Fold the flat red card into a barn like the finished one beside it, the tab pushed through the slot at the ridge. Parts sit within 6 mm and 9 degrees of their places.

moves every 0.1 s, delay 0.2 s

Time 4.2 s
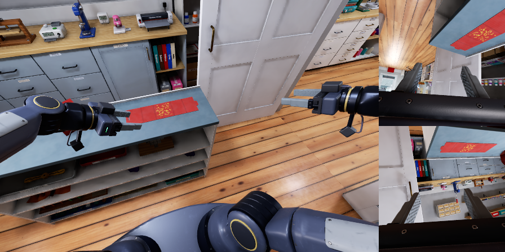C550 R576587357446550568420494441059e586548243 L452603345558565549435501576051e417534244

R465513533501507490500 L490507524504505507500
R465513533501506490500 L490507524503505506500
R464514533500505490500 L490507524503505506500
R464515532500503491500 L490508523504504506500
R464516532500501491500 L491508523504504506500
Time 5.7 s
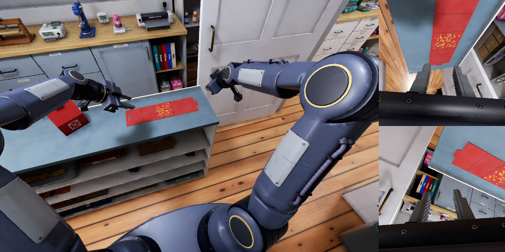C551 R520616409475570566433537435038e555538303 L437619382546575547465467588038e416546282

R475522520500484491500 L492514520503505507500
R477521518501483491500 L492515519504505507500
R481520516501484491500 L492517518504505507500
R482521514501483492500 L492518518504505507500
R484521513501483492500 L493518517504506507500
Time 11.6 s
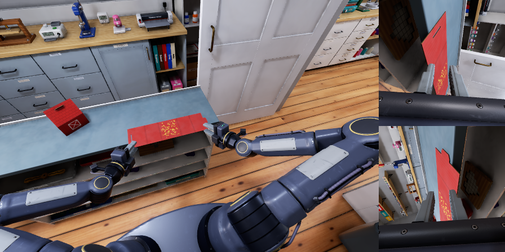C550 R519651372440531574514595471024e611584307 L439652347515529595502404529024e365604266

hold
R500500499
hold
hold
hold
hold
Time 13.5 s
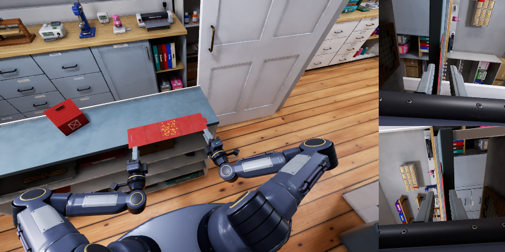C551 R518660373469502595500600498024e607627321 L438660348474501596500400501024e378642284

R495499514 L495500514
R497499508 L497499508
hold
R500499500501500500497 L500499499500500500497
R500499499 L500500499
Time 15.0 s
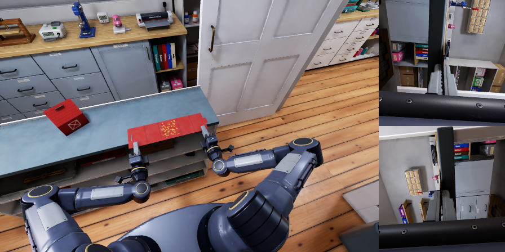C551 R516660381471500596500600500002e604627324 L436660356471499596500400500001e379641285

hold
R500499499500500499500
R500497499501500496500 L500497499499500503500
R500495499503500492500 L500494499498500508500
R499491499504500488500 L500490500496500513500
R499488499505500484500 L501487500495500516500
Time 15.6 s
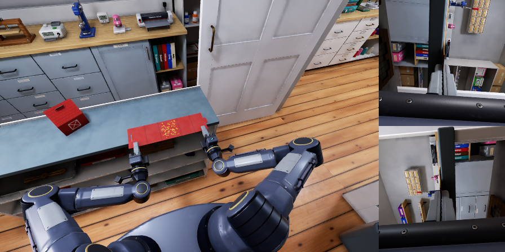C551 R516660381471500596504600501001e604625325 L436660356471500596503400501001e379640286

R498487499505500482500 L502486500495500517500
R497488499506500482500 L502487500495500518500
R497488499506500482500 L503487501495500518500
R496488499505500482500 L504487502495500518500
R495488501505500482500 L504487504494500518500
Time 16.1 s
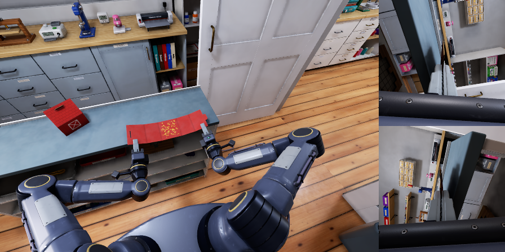C551 R515654381471500596533594511001e600615330 L437653356471500596533406510001e380629292

R493489502505499482500 L503487505494500518500
R492489504506499482500 L504488507495500518500
R492489504506500482500 L504488508495500518500e506481509
R492490505505500482500e491490505 L505489509495500518500e508481509
R490489505505500482500e485482508 L505489510495500518500
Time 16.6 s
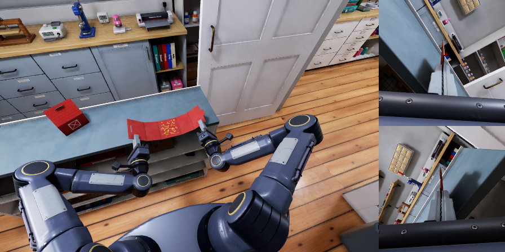C551 R512649382470500596562576519001e593604335 L439647359470500596562424519001e384617298

R490491506505500482500 L506490511495500518500
R489491506506499482500 L505490511495500517500
R489492506505499483500 L506491511495500517500
R489491505505500483500 L507491511495500518500
R488492505505500482500 L507491511494500518500
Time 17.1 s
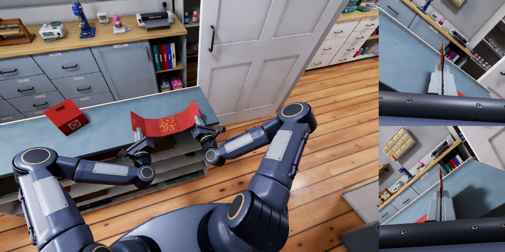C551 R507644386470499595583550526001e585595339 L441642365470500596583450525001e390606304

R488493505505500482500 L507492511495500518500
R488493504506500482500 L508494510495500518500
R488494503506500482500 L509493509495500518500e512486506
R488495502505500482500 L509495508495500517500
R489495501505500482500 L509496507495500517500
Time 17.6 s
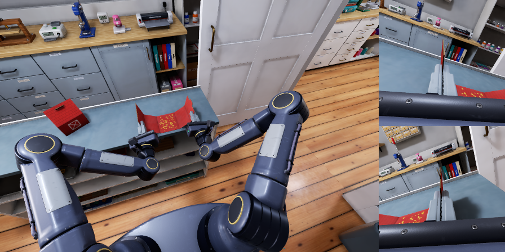C551 R501640389471499596594517529001e574587342 L445638371470499596594483529001e398596308

R489496499504500484500 L509496505495500516500
R491497498504500486500 L508496503496500514500
R494498498502500492500 L505498502498501508500
R498499499501500497500 L502499500499500503500
L501499499500500500500
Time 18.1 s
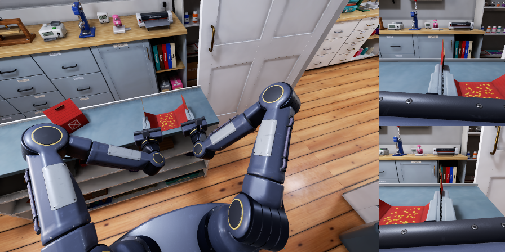C551 R496638389470500596595487529001e566581343 L450636374470500596595513529001e405590310

hold
L500499499500500500531
R498499498500500499500 L501499499500500502500
R497498498501500497500e499501501 L502498499499500504500
R495498498502500494500 L503497499499501505500
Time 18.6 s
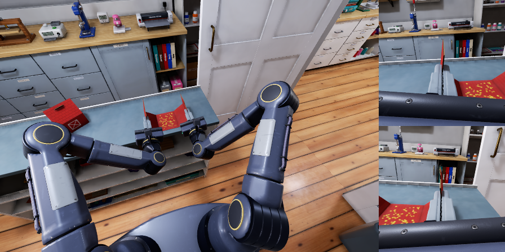C551 R496638389470500596594485529001e566581342 L450636375470500596594515529001e405590310

R495497498502500493500 L504497500498503505500
R494496497502500493500 L505498500497505505500
R493496496502500493500 L506498500497507505500
R492496496503500492500 L507498501496511505500
R492496497503499492500 L508498501494514505500
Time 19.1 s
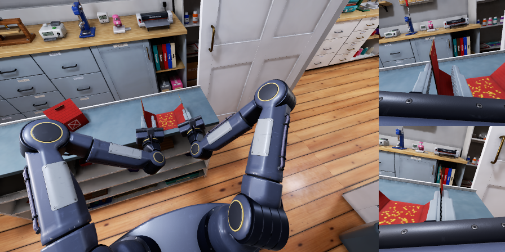C551 R493637388470500596592473528001e562579343 L452635375477501597594525522032e406585309

R492496497503499492500 L508498500493516504500e484482481
R493497497502500492500 L509499499493516504500
R492497496503500491500 L508499499493516505500
R492498496503500491500 L508499498492515505500
R491498496503500492500 L507498498492515504500
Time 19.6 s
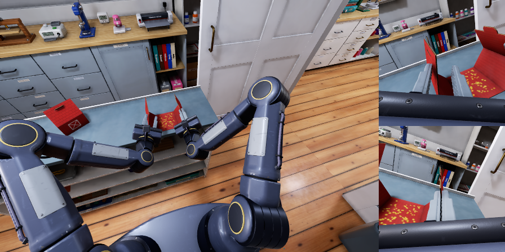C551 R489636387470500595587458527001e557577343 L457635375504512599594534492032e399576300

R491499496502500492500 L507498498492515504500
R492500497502500491500 L506498499491515504500
R491500497503500491500 L506498499490515505500
R491500496503500491500 L505498498490515505500
R491500496503500491500 L505498498490515504500
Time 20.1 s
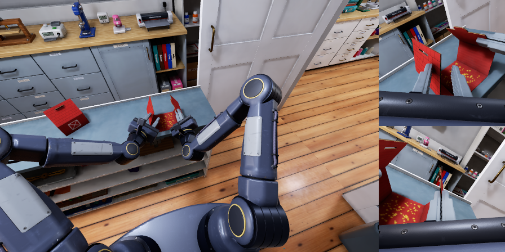C551 R485635386470500595579443524001e550575343 L460634375528529592585538463032e396565288

R491501496503500491500e491501502 L505498499490514504500
R491502496502500491500 L506497499489514504500
R491502496502500491500 L506498499489513504500
R491503496503500491500 L505498499488513504500
R491504496503499491500 L506498499488513504500
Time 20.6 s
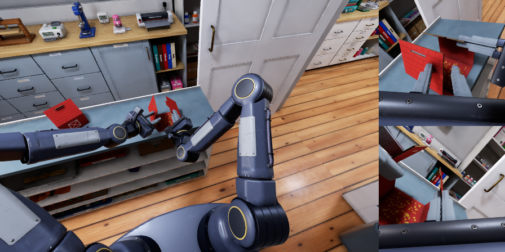C551 R480635384470500596567429521001e544575344 L463633375546548575569534436032e395560282

R491504497502499492500 L506498500488513504500
R493504497501500494500 L506498500487513504500
R496503498500500497500 L506498499487512504500
R499503499500500499500 L505498499489510504500
L504499499491508503500
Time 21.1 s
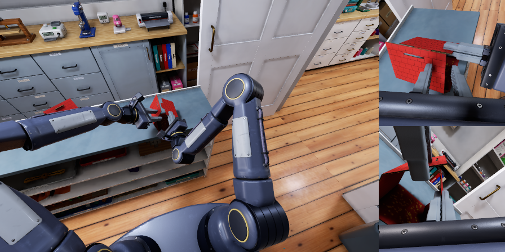C551 R476636383470500595557420517001e538575344 L465632375557566550549521416032e397560284

hold
L501500499
R501502499
hold
hold
hold
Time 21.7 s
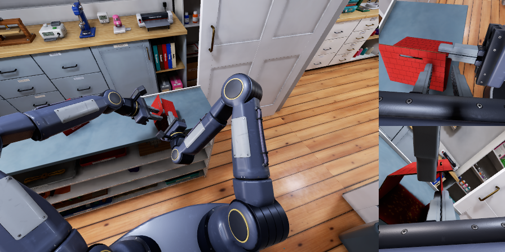C551 R476636383470499595556419517001e538575344 L466632375558571540543516411032e399561287

L501500500
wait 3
L502501500
R501502499499500500500 L504502501
R501502499499500501500 L504502501
R501502499499500502500 L503501500
R502501499498500504500
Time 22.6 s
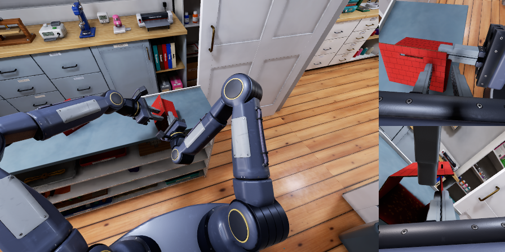C551 R476636383470499595556419517001e538574343 L467633376558571540543516411032e400561288

R502501500498500505500 L501500499
R502500500498500506500
R502500500498500506500 L502500500
R501500499497500507500 L504501501
R500500499497500508500 L506501501
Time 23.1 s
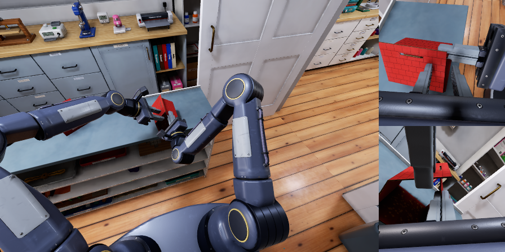C551 R476636383470499595561423518001e539575344 L468634376558571540543516411032e400561289

R500500499498499507500 L506501501
R500501499498499505500 L506501501
R500501499498500504500 L506501501
R500502499 L505501500
hold
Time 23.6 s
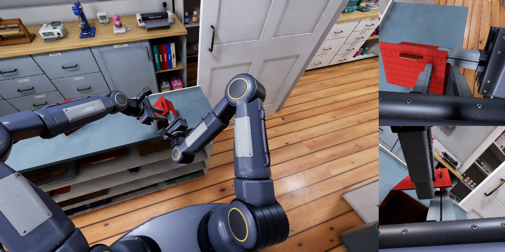C551 R476635383470499595568429521001e540575344 L471634377558571541543516411032e402562290

L504502499
hold
R499502498499499501515 L503501499
L500497498
R499502498500499500500 L496494497
R500502499 L496494498
hold
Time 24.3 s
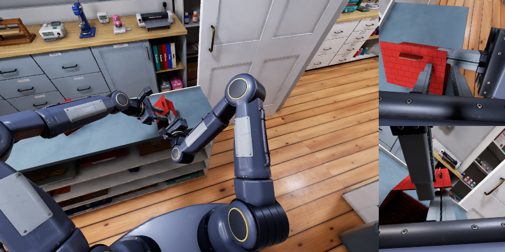C551 R476635383470499596568429521001e540575344 L471634377558571541543516411032e401561289

L500498499
hold
hold
hold
R503499491 L496495496
R507499482500500500524e502502501 L492490492e498493491
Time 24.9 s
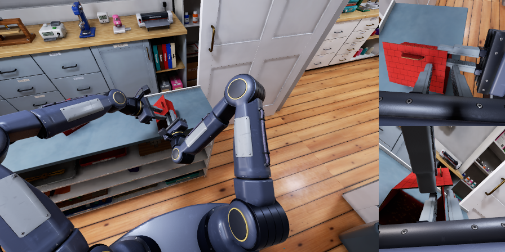C551 R476636383470500595568429521016e540576344 L470633376558571540543516411032e401561289

R513497478500500501500 L487484486
R519495479499500504500 L484481482
R522492487497500509500 L485483482
R525490497496500513500 L489487483
R529488505496500515500 L492489484
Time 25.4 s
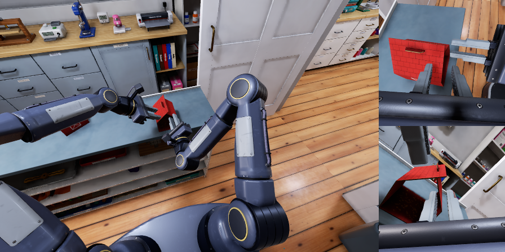C551 R482634374470500595570432522018e545574343 L464626371558571541543516411032e398556279

R531487509496500514500 L493491485
R531486510497500512500e539485482 L494493487
R527487509497500509500e534486481 L495495489
R521490508498500506500 L497496491
R516492506499500504500 L498497493
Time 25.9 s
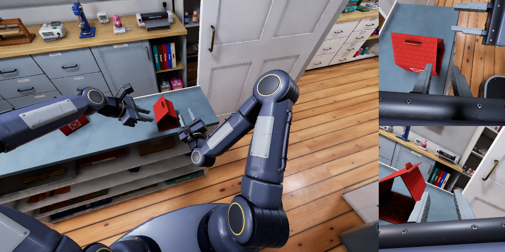C551 R497628378470499595584453526040e564567335 L459621363558571541543516411032e397552271

R509496502 L499498497
hold
hold
hold
hold
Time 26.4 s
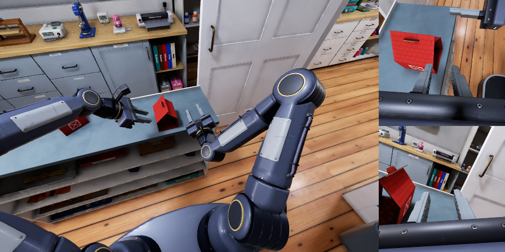C551 R503626380470500595586458527040e568564332 L458620361558571540543516411032e396551270

hold
hold
hold
hold
hold
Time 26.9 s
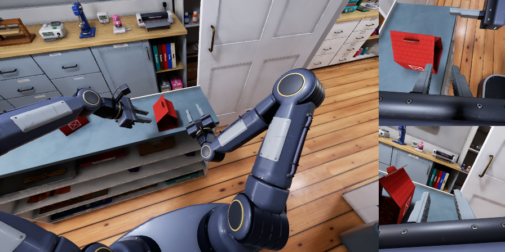C551 R503626380470500595586457527040e568564332 L458620361558571540543516411032e396551270

hold
hold
hold
hold
hold
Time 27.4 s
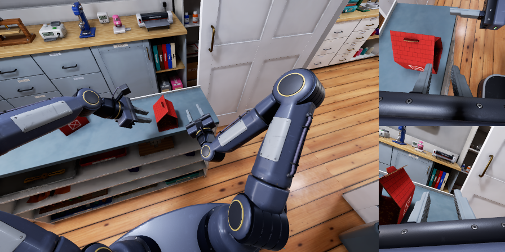C551 R503626380470500595586457527040e568564332 L458620361558571540543516411032e396551270

done
